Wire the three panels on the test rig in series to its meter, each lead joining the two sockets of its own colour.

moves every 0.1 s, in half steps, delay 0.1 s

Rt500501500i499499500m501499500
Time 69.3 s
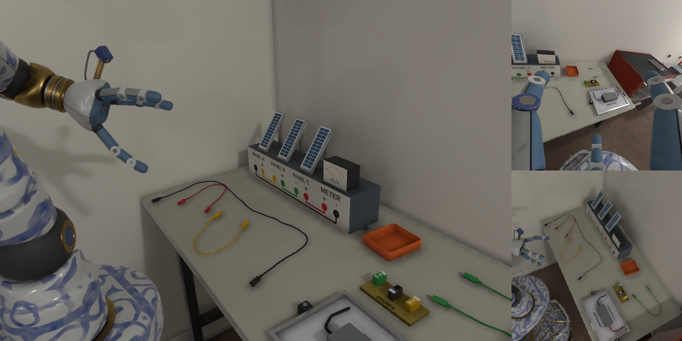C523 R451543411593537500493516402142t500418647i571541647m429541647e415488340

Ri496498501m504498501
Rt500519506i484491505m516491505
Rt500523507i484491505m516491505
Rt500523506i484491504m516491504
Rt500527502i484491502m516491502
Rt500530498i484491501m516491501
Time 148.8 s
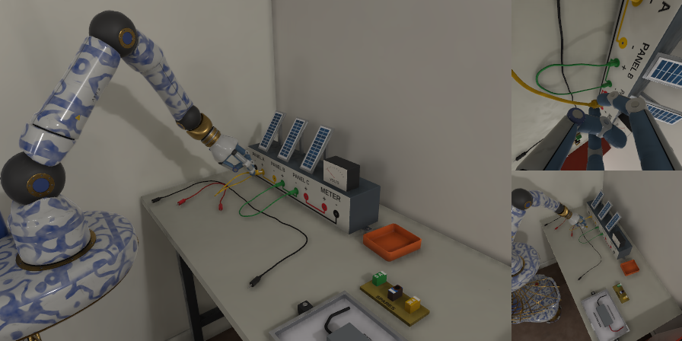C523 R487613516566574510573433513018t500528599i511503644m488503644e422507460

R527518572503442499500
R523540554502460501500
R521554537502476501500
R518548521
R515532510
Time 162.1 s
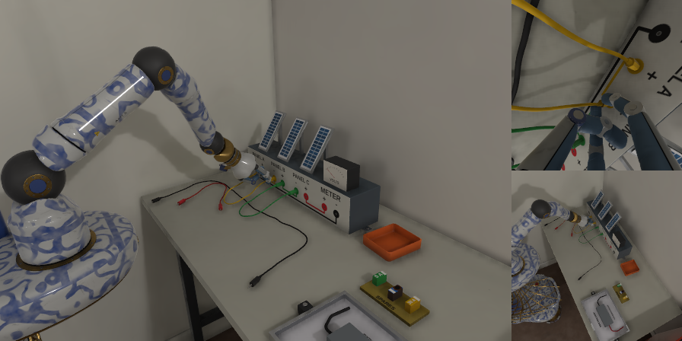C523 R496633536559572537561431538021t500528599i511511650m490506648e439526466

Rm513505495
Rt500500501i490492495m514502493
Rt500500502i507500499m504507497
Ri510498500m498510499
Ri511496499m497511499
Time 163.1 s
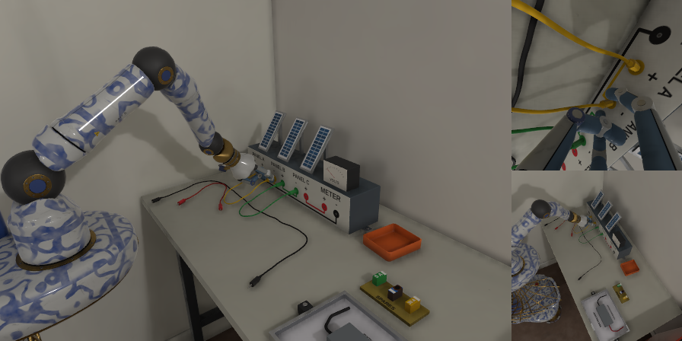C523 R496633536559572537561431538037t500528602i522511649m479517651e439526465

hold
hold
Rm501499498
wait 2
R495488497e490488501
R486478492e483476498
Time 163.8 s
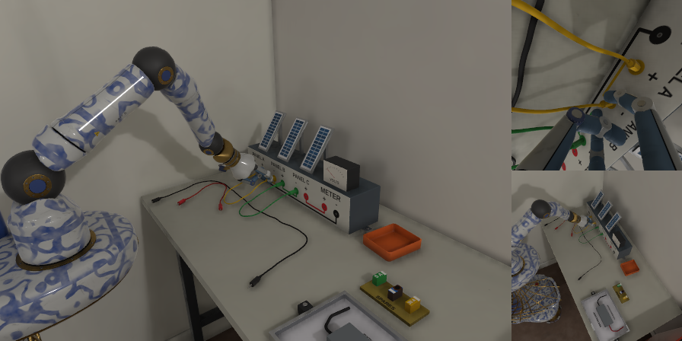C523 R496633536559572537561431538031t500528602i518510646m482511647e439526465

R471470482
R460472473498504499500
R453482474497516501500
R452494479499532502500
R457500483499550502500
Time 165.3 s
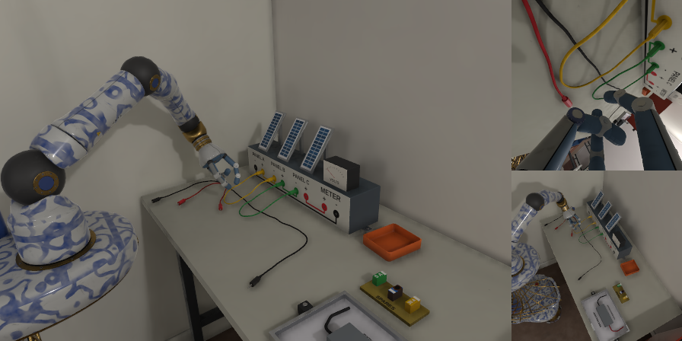C523 R469627522550575457556434450031t500528602i518510646m482511647e426534484

R476500485499568502500
R479498484499564502500
R481500485499558502500
R488508489500540500500
R493518492500522500500
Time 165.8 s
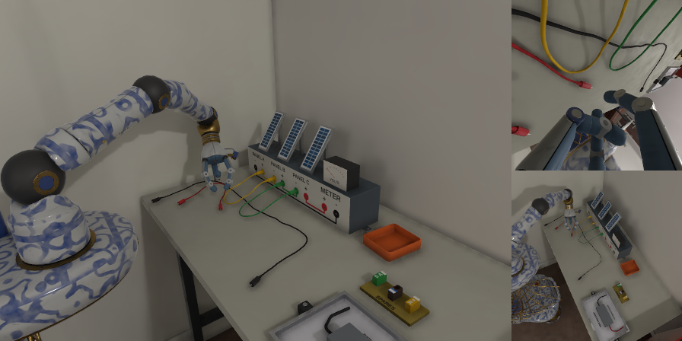C523 R461627517515576437517435426031t500528602i518510646m482511647e429545487

R497524496500510500500
R501524498
R500514500
R500504500
hold
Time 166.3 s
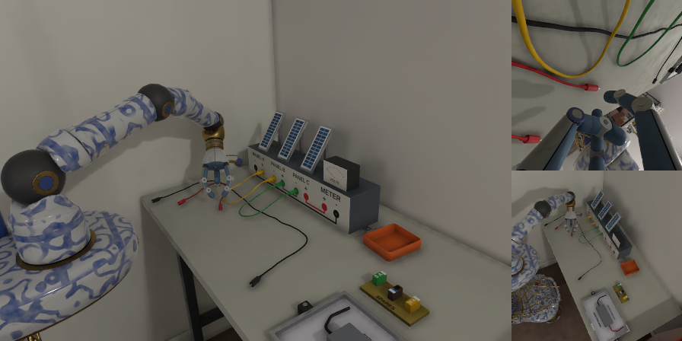C523 R460632516508576436509435424031t500528602i518510646m482511647e430550488

hold
R502508501
R504518500
R505526503e506526501
R505530503
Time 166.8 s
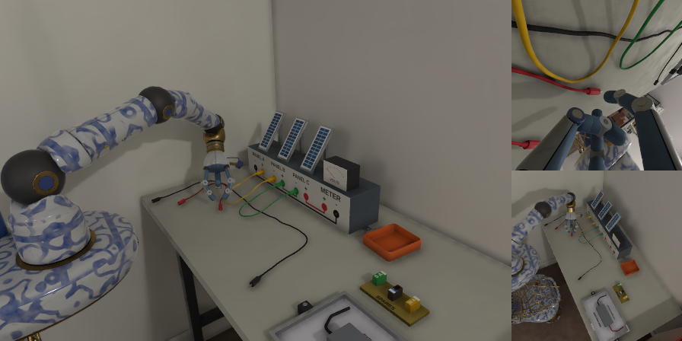C523 R461635517508576436509435424031t500528602i518510646m482511647e430552488

R504530500
R500524500
R500516500
R500508500
hold
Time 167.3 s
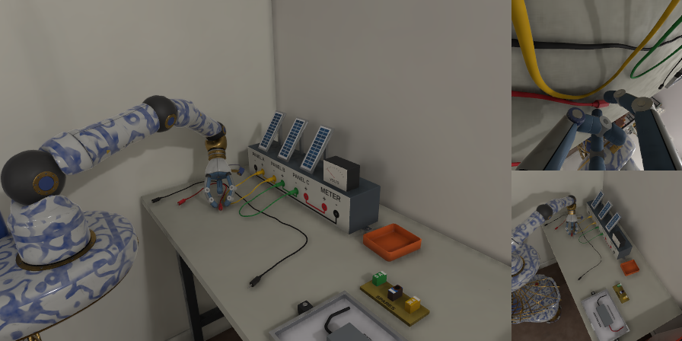C523 R462641517508576436509435424031t500528602i518510646m482511647e431558489

hold
hold
Ri490495497m510494497
Ri486493493m514492493
Ri486493493m513492493
Ri487493492m513492492
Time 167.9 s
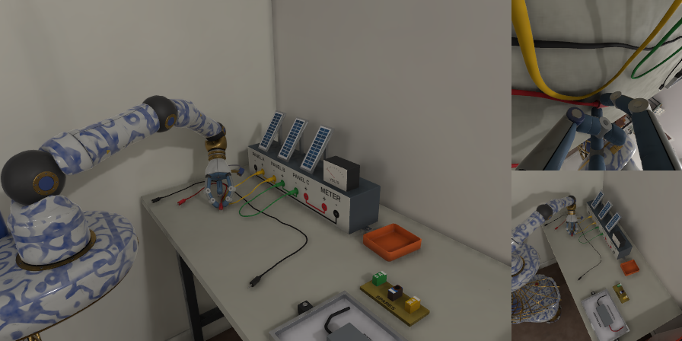C523 R461641517508576436509435424021t500528602i512506644m488506645e431558489

Ri486494491m514494491
Ri486496492
Rm514496492
Rt500500498m514497493
Rt500499497
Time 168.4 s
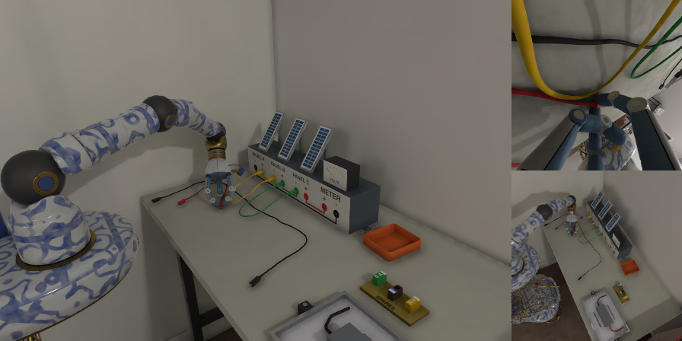C523 R461641517508576436509435424019t500528601i511503642m488503643e431558489

hold
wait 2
R500494500
R498482499
R494452494500498500500
R492422486502496501500
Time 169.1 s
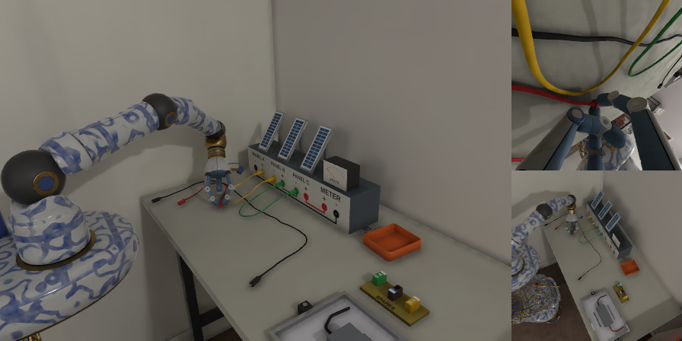C523 R461639517508576436509435424018t500527599i511503642m488503643e430556489

R493398471502488501500
R499390456500476500500e497380448
R511406438498458499500e493378434
R527432426498442499500e487384424
R540462419500434500500e483396418
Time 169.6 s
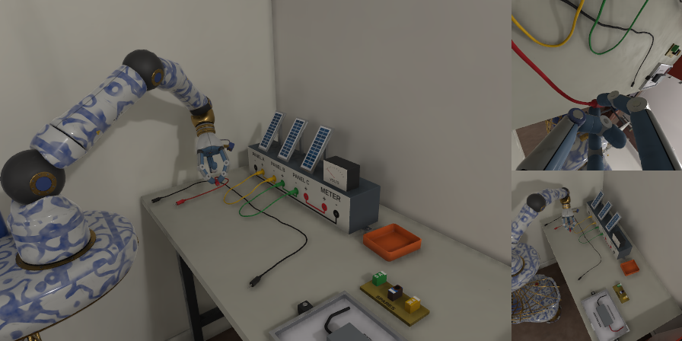C523 R462614505524577440528436429018t500527599i511503642m489502643e429528478

R545484417501430498500e482414417
R554494422501428498500
R562498429501428498500
R571498436500430500500
R583498445498428499500
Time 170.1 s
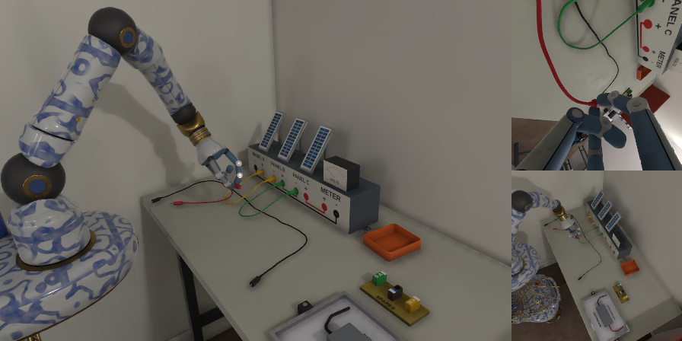C523 R477611485556577468566436461018t500527599i511503642m489502643e424505455

R596498454501428498500
R604498463501428498500
R612496470501428498500
R616498475502428496500e547512430
R616510479504432497500e570532422
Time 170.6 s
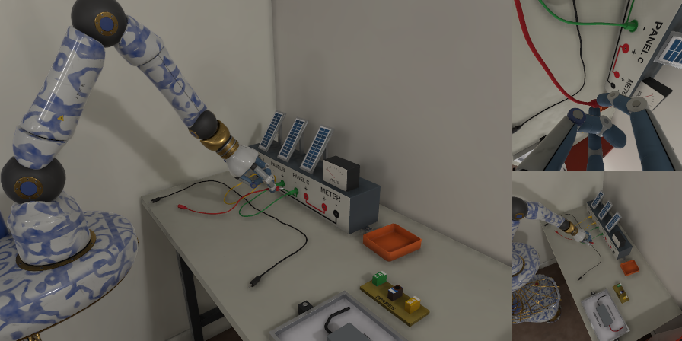C523 R503611476564577508576436511018t500527599i511503642m489502643e425499438

R609524484503440499500e583554420
R589546496501458498500
R570560509502476496500
R549552518504490497500
R533532518503498499500
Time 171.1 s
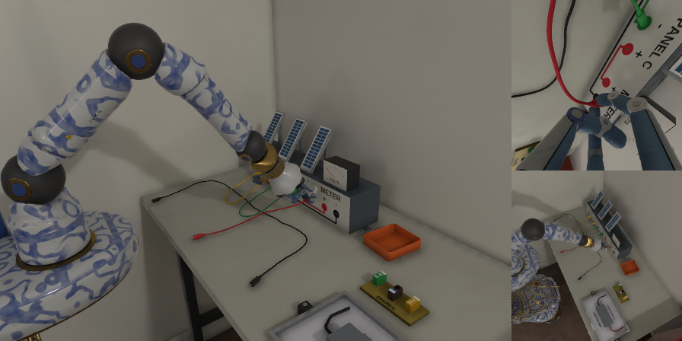C523 R525622475554577533565436541018t500527599i511503642m489502643e445513423

R517514511
hold
hold
hold
hold
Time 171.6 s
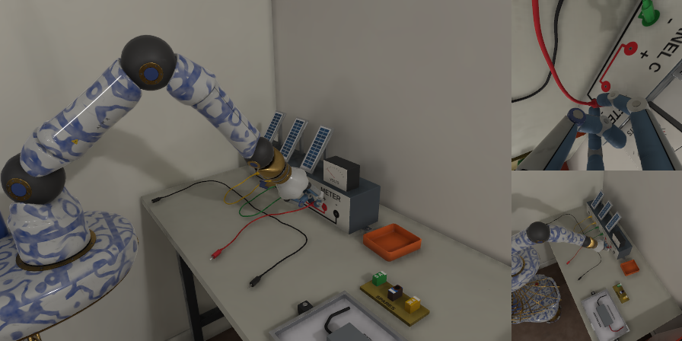C523 R528625477555577534565436540018t500527599i511503642m489502643e449518424

hold
R499506502500498500500t500501501
R499516506
R499526511501496498500t500501502
R500530513501496498500t500500502
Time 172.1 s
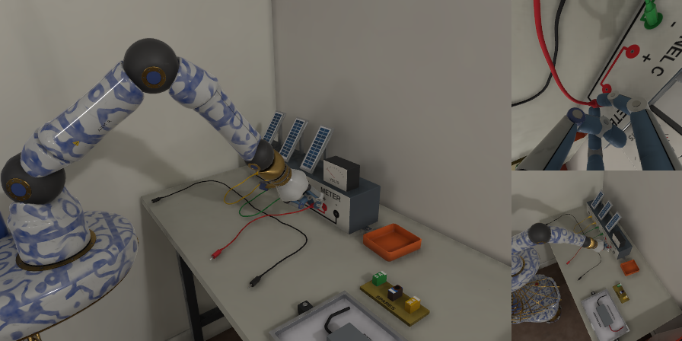C523 R528627479554577534565436541018t500528600i511503642m489502643e450520423

R501526510501496498500
R501518510t500500498
R503510506500498500500
R504504505
R506502506
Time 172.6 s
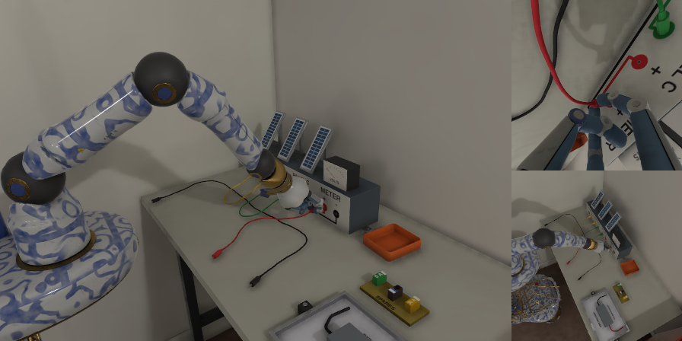C523 R529633481554576536563435543018t500528600i511503642m489502643e454526421

R508500507
R511500506
R511500506
R511498508
R513496509
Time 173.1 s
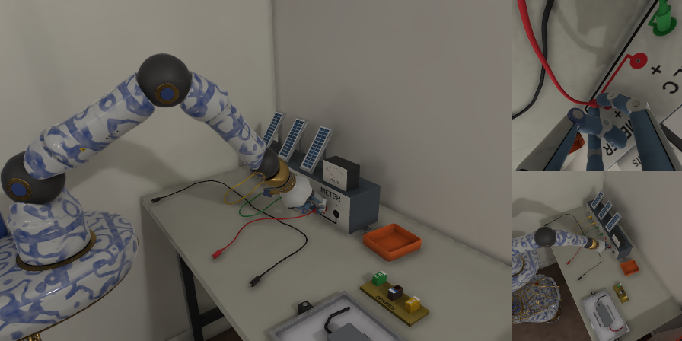C523 R531633483554576536563435543018t500528599i511501642m488501643e455527424

R512498507
hold
hold
hold
Rt500499500i506504499m494504499
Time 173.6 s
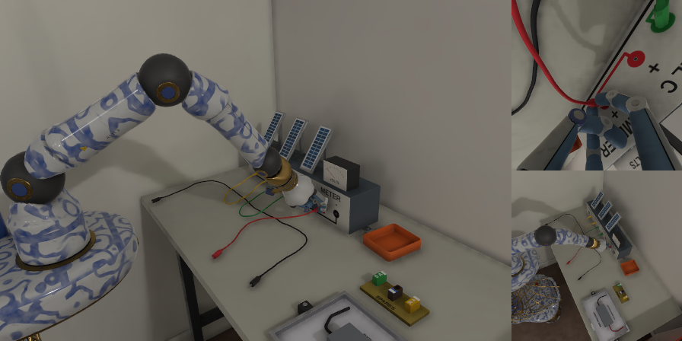C523 R532633484554576536563435543018t500528599i511499641m488498642e455527426

hold
Rt500500501i506504499m494504499
Ri508505500m494505499
Rt500501502i506507504m495507503
Rt500500502i501505504m499506504
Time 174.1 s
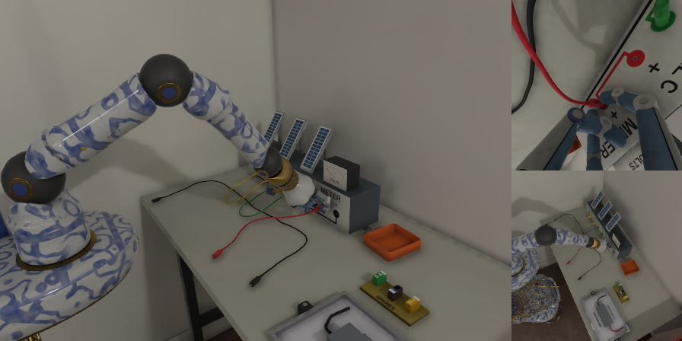C523 R533633484554576536563435543028t500528600i518504640m482503640e455527426

Ri496503503m502504503
Rt500499499i496501503m503502503
Rt500499498i499501503m501502503
Rt500500498i501502503
hold
hold
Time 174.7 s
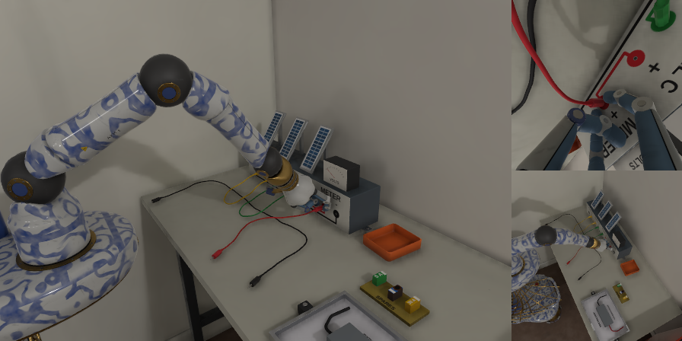C523 R533633484554576536563435543030t500527600i518510646m482510647e455527426

R484500491500504500500
R470502484500506500500t500500501
R472502485500506500500t500500502
R480502491
Rt500500502
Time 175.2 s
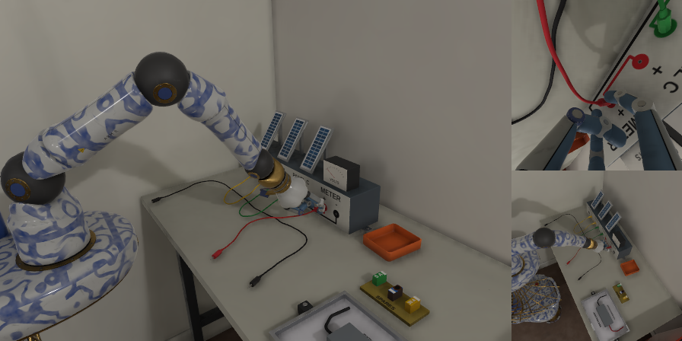C523 R528633481555576534564435541031t500528601i519511647m482510647e454526422

R496500498
hold
hold
Ri493496500m507496500
Ri494496501m507496501
Ri494496501
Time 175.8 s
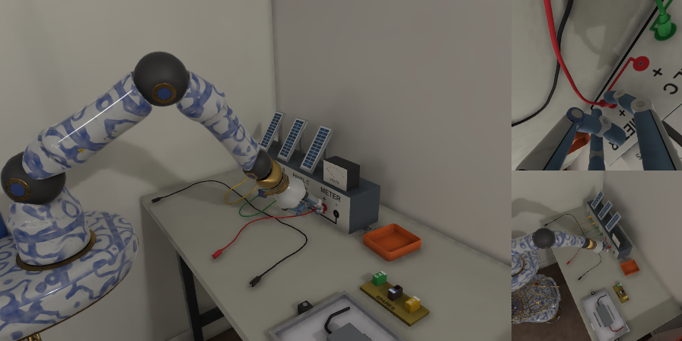C523 R527633481555576534564435541028t500528602i516509647m484509647e454525421

Ri493496500m508496499
Ri493496499m506497499
hold
Ri495498498m504498499
Ri493497497m506497497
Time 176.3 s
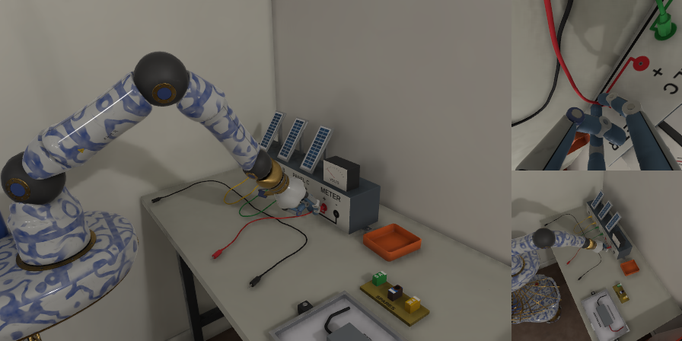C523 R527633481555576534564435541017t500528603i510505648m490505648e454525421

Rt500500499i491496496m509497496
Rt500500498i489496494m511496494
Ri488496493m513496493
Rm515497492
hold
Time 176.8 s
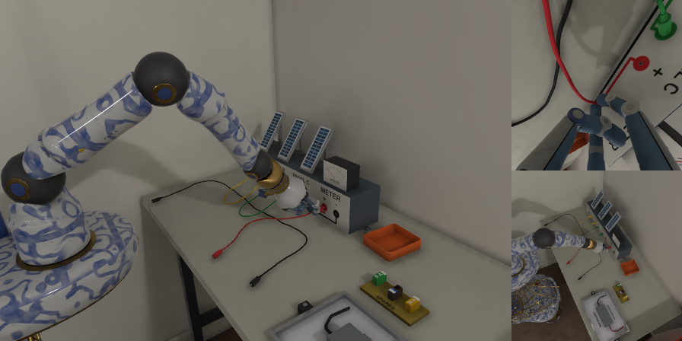C523 R527633481555576534564435541015t500528601i508504647m491503647e454526421

R504500502
R511500504
R517498507t500500502i498501500m502502500
R521496511t500500499i496505500m503505500
R522494514t500500498i494510501m504511502
